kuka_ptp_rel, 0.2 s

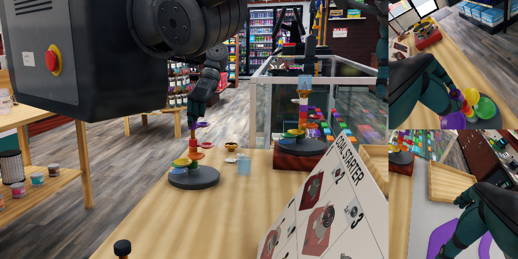R joints 18 138 -27 136 99 -25 36, 404 -399 339, 0 0 -100, 100 0 0, 96, tips 15 -12 123, 21 106 124, 4 106 125, -13 107 122. L joints 86 37 -99 94 121 -94 -95, 415 145 194, -6 18 -98, 90 43 2, 10, tips 15 -29 124, 15 -63 125, 7 -45 63, -10 -42 56. Torso joints 422. Base. Camera -326 -595 437, 69 68 -25, 70 -71 -2

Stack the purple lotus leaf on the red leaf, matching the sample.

R: PTP_REL {A1 -0.14, A2 -0.05, A3 0.08, A4 -0.09, A5 -0.09, A6 0.04, A7 0.08}
L: PTP_REL {A1 -1.23, A2 -0.66, A3 -1.23, A4 -1.20, A5 -1.07, A6 1.48, A7 -1.29}
L: GRIP(0.0)
